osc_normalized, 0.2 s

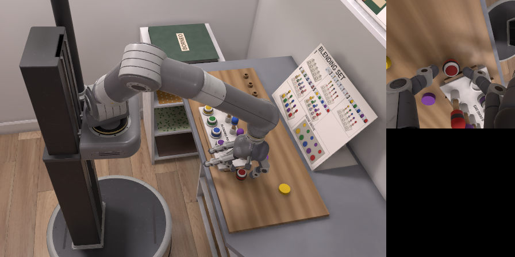R 514 -189 54, -4 2 -100, -91 41 4, 47, tips 0 -36 175, 30 125 157, 0 34 178, -30 125 156. Base. Camera 179 -943 1098, 13 67 -73, 99 -12 7

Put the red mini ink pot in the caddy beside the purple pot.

[0.002, -0.002, -0.036, 0.000, 0.000, 0.000, 0.37, 0.000, 0.000, 0.000, 0.000, 0.000, 0.000, 0.000, 0.000, 0.000, 0.000, 0.000, 0.000, 0.000, 0.000, 0.000]
